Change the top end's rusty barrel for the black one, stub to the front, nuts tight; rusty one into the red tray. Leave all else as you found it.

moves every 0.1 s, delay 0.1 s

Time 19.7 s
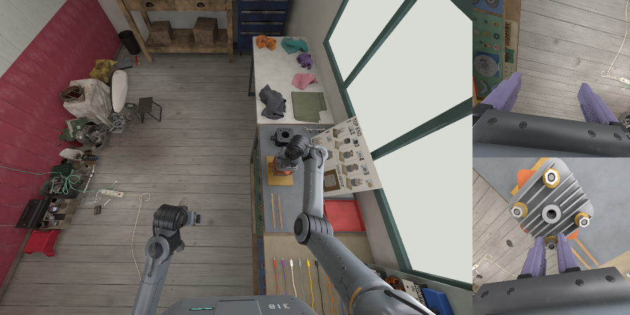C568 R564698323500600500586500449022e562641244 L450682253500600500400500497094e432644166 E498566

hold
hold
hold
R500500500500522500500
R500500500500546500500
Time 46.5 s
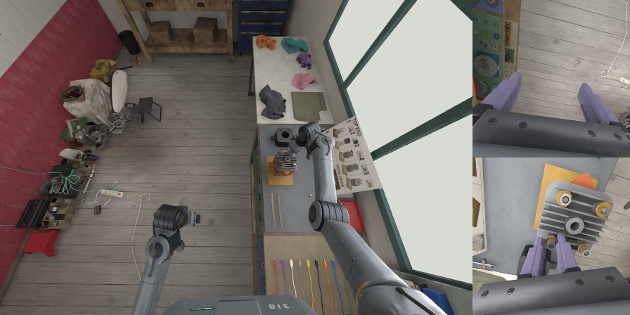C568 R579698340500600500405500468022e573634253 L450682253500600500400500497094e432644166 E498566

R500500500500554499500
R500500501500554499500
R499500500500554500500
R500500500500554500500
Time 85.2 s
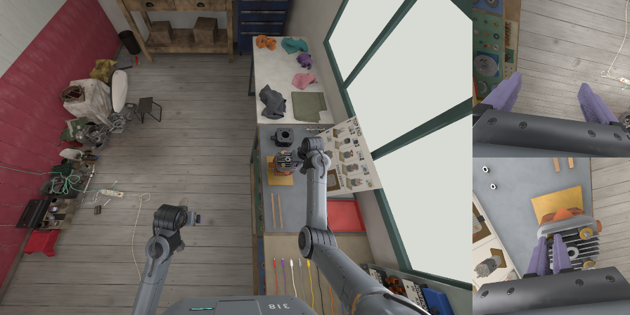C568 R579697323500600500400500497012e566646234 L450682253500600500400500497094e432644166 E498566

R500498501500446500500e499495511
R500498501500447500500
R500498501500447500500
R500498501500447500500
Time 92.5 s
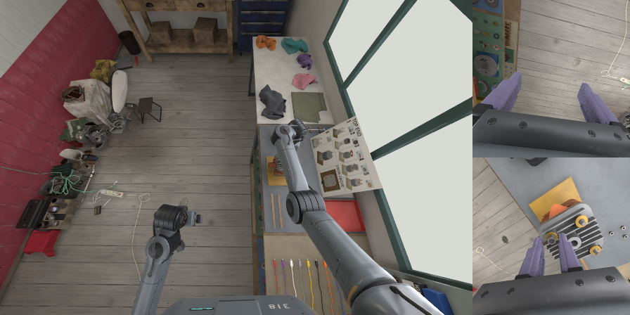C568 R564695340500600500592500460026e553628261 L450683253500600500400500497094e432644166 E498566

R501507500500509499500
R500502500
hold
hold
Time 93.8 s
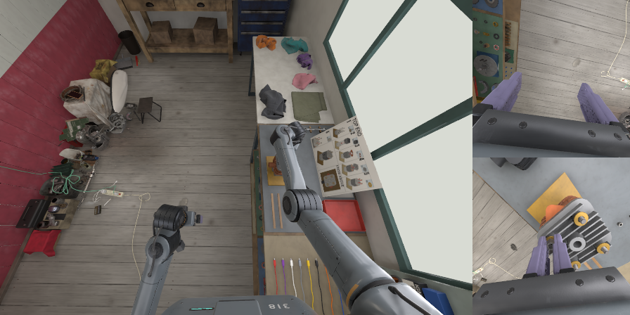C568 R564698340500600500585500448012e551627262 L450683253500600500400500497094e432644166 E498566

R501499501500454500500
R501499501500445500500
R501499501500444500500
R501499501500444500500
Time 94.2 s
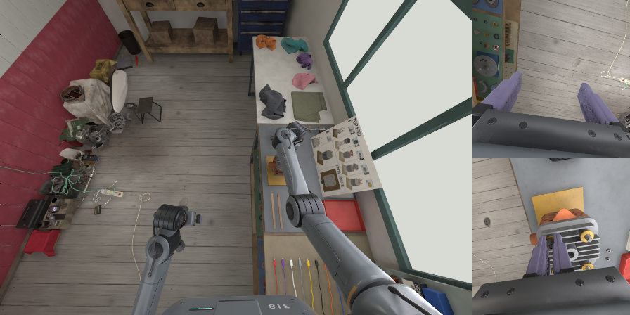C568 R564698340500600500600500510012e554631259 L450683253500600500400500497094e432644166 E498566

R501499501500445500500
R501499501500445500500
R501499501500444500500
R501499501500444500500
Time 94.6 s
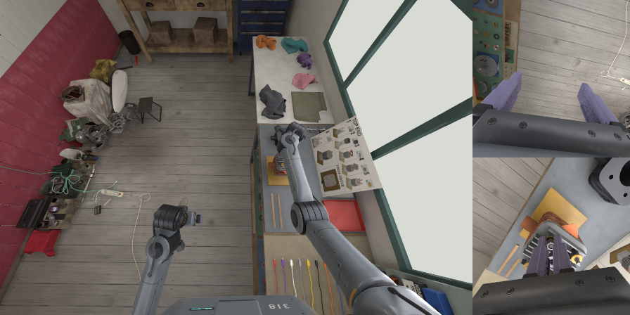C568 R564698340500600500560500580012e559635254 L450683253500600500400500497094e432644166 E498566

R501499501500444500500
R500499501500445500500
R500499501500445500500
R500499501500444500500
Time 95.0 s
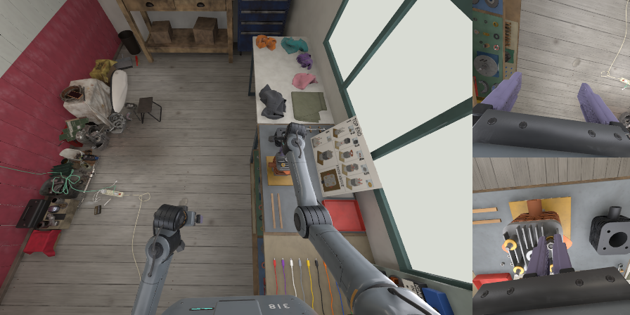C568 R564698340500600500481500598012e562637250 L450683253500600500400500497094e432644166 E498566

R501499501500444500500
R501499501500444500500
R501499501500445500500
R501499501500445500500
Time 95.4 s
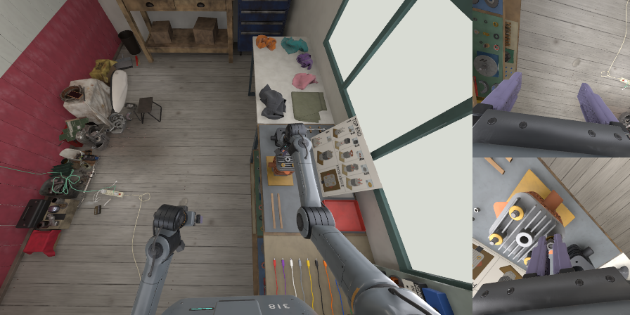C568 R564698340500600500414500551012e564638250 L450683253500600500400500497094e432644166 E498566

R501499501500444500500
R501499501500444500500
R501499501500445500500e510492510
R501499501500445500500
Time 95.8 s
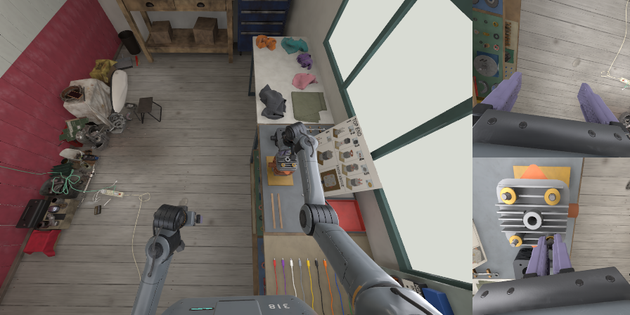C568 R564698340500600500404500471012e566636252 L450683253500600500400500497094e432644166 E498566

R501499501500444500500
R501499501500444500500
R501499501500444500500
R501499501500444500500
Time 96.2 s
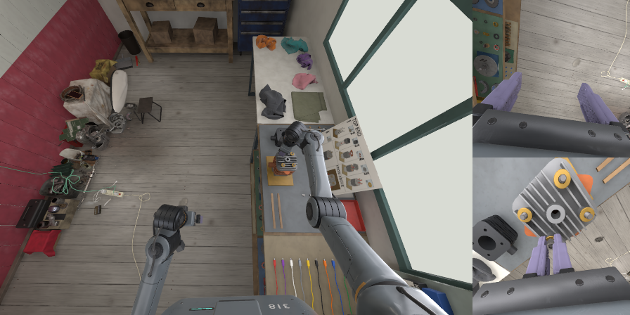C568 R564698340500600500458500409012e571632257 L450683253500600500400500497094e432644166 E498566

R501499501500445500500
R501499501500445500500
R501499501500444500500
R501499501500444500500
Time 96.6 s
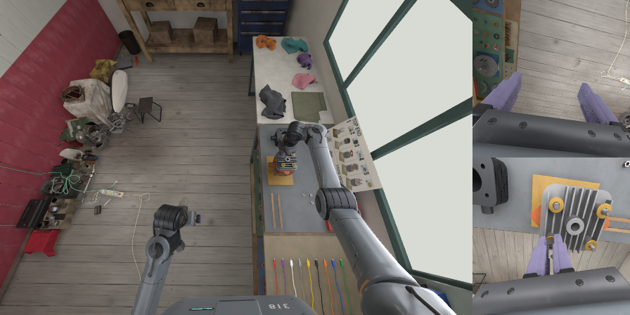C568 R564698340500600500539500408012e577626263 L450683253500600500400500497094e432644166 E498566

R501499501500448500510
R501499501500465500500
R501499501501484500500
R501499501501494500500
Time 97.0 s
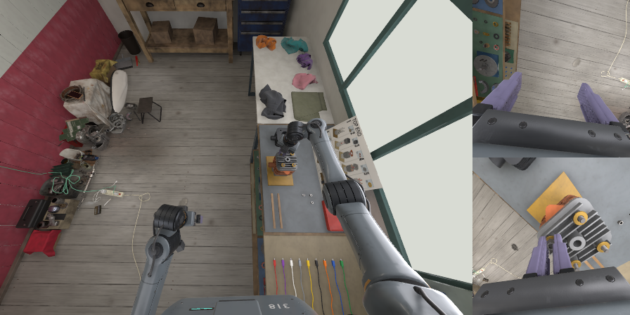C568 R564698340500600500586500448012e580620267 L450683253500600500400500497094e432644166 E498566

hold
hold
hold
hold
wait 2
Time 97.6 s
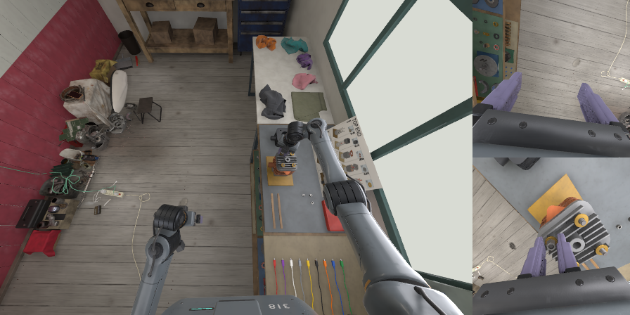C568 R564698340500600500587500451022e581620266 L450683253500600500400500497094e432644166 E498566

hold
R499500499
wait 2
R500501500
hold
R500500500500504500500
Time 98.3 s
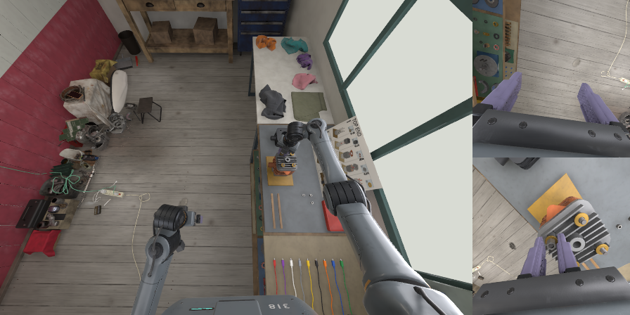C568 R564698340500600500587500451022e581621266 L450683253500600500400500497094e432644166 E498566

R500500500500523500500
R500500500500544500500e492511493
R499500500500553500500
R499500500500554500500
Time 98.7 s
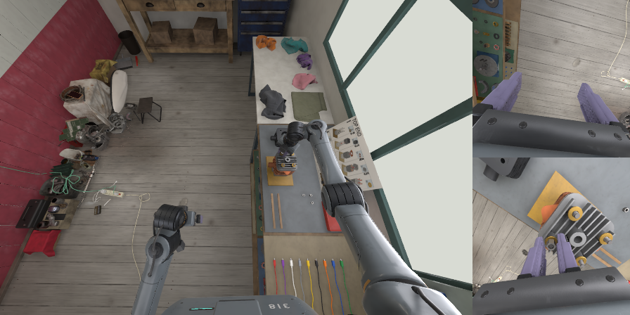C568 R564698340500600500565500424022e579623265 L450683253500600500400500497094e432644166 E498566

R500500500500554500500
R501500500500554500500e486516486
R500500500500554500500
R500501500500554500500
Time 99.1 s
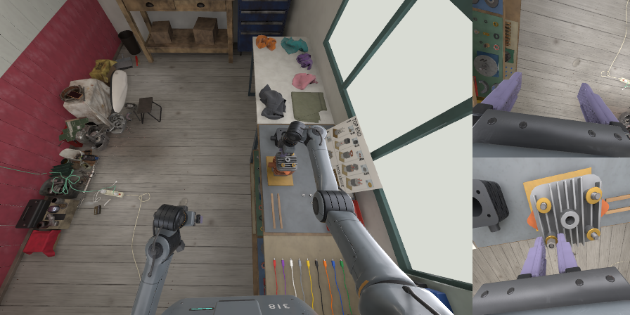C568 R564698340500600500488500401022e574629260 L450683253500600500400500497094e432644166 E498566

R500500500500554499500
R500500500500555499500
R499500500500554500500
R500500500500554500500
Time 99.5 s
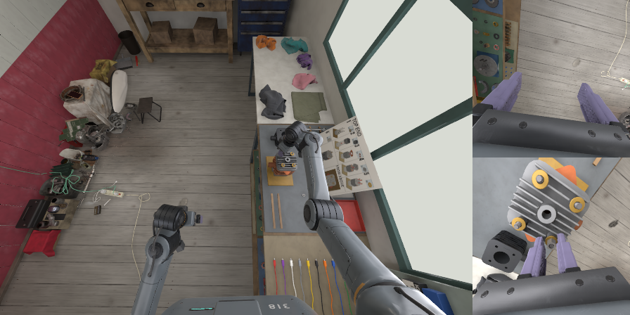C568 R564698340500600500418500442022e568634254 L450683253500600500400500497094e432644166 E498566

R500500500500554499500
R500500500500554499500
R500500500501554500500
R500500500501554500500
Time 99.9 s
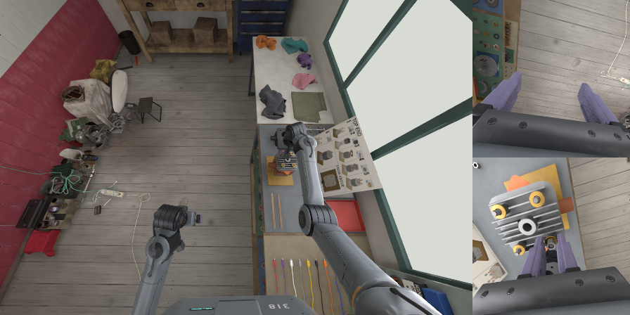C568 R564698340500600499402500522022e565637251 L450683253500600500400500497094e432644166 E498566

R499500500500554499500
R500500501500554499500
R500500501500554500500
R500500500500554500500
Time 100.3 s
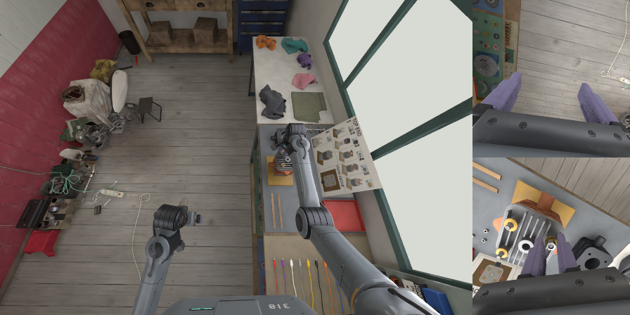C568 R564698340500600500450500587022e563638250 L450683253500600500400500497094e432644166 E498566

R500500500500554499500
R500500500500553499500
R500500500500554500500
R500500500500554500500e494496506
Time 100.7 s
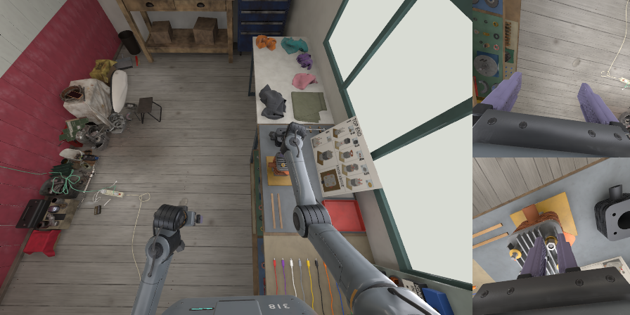C568 R564698340500600500530500595022e560637252 L450683253500600500400500497094e432644166 E498566

R500500500500554499500
R500500500500554499500
R500500500500554500500
R500500500500554500500
